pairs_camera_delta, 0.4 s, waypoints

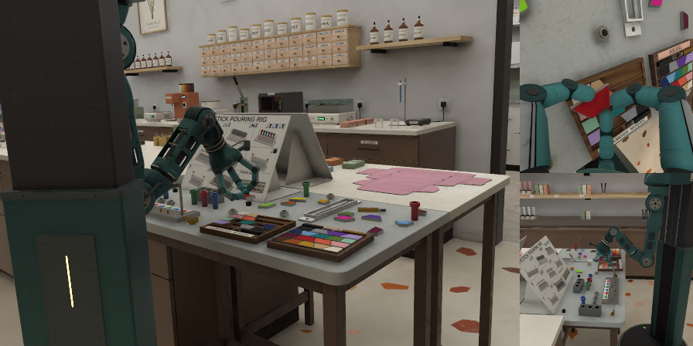R -31 59 1279, 56 83 -4, 7 -10 -99, 25, tips 0 -25 137, 12 7 132, -20 11 136. Base. Camera 362, -5 -98 -18

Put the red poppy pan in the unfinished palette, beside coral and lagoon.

position x=+45 y=+39 z=-62 rotation rx=-0.4 ry=+2.4 rz=+0.5 grip=-14 thumb thumb_x=+0 thumb_y=+7 thumb_z=-4 index index_x=+0 index_y=+0 index_z=+0 middle middle_x=+8 middle_y=-5 middle_z=-5 | base forward=+0 left=+0 turn_left=+0.0
